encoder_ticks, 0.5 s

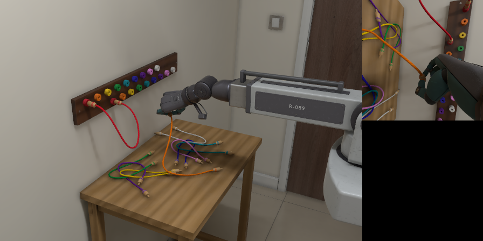R joints 8 87 41 -6 -31 -54, 730 -128 206, 39 -61 -69, 84 54 0, 0, tips 18 35 104, 19 59 104, 7 32 70, -8 28 65, -17 31 56. Torso joints 703. Base. Camera 164 1073 784, 36 -84 -42, -92 -40 1
2141,3037,41,1985,1700,1436,0,18,35,104,19,59,104,7,32,70,-8,28,65,-17,31,56,703,0,0,2048

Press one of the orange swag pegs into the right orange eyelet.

2179,3213,33,2295,1514,1126,0,20,51,94,22,45,94,7,32,71,-8,29,63,-16,31,57,703,0,0,2048
